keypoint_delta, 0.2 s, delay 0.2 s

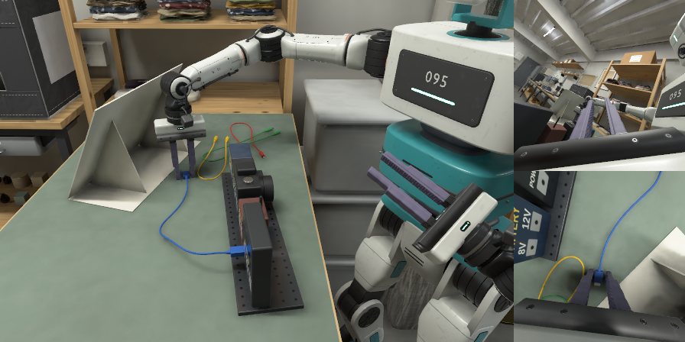R -203 536 900, 0 100 0, -96 0 -29, 30. L 214 307 539, -70 -39 60, 70 -56 45, 26. Base. Camera 549, 0 51 86, 100 -1 0

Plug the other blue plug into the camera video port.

R500500500472500491529500508 L500500500
